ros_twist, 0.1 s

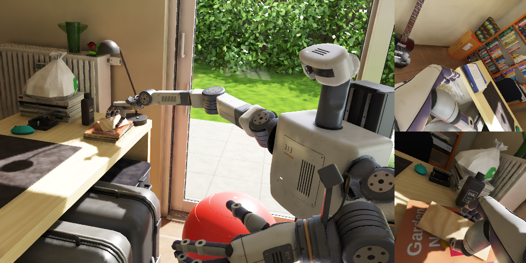R 396 -932 59, 36 -18 -91, 46 -82 34, 41, tips 15 19 124, 21 75 125, 4 75 125, -12 75 121, -28 74 109. L 578 261 307, 24 -95 -18, -93 -29 25, 96, tips 15 12 123, 21 -106 124, 4 -106 125, -13 -107 122, -28 -104 102. Base. Camera 836 668 643, -46 -82 -35, -88 47 7

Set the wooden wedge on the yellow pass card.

right_twist: {linear: {x: 0.000, y: 0.000, z: 0.000}, angular: {x: 0.00, y: 0.00, z: 0.00}}
right_gripper: {position: 0.027}
right_thumb: {thumb_x: -0.010, thumb_y: -0.100, thumb_z: 0.030}
right_index: {index_x: 0.004, index_y: 0.057, index_z: 0.021}
right_middle: {middle_x: 0.005, middle_y: 0.029, middle_z: 0.013}
right_ring: {ring_x: 0.000, ring_y: 0.000, ring_z: 0.000}
right_little: {little_x: 0.000, little_y: 0.000, little_z: 0.000}
left_twist: {linear: {x: 0.000, y: 0.000, z: 0.000}, angular: {x: 0.00, y: 0.00, z: 0.00}}
left_gripper: {position: 0.096}
left_thumb: {thumb_x: 0.000, thumb_y: 0.000, thumb_z: 0.000}
left_index: {index_x: 0.000, index_y: 0.000, index_z: 0.000}
left_middle: {middle_x: 0.000, middle_y: 0.000, middle_z: 0.000}
left_ring: {ring_x: 0.000, ring_y: 0.000, ring_z: 0.000}
left_little: {little_x: 0.000, little_y: 0.000, little_z: 0.000}
cmd_vel: {linear: {x: 0.000, y: 0.000}, angular: {z: 0.00}}
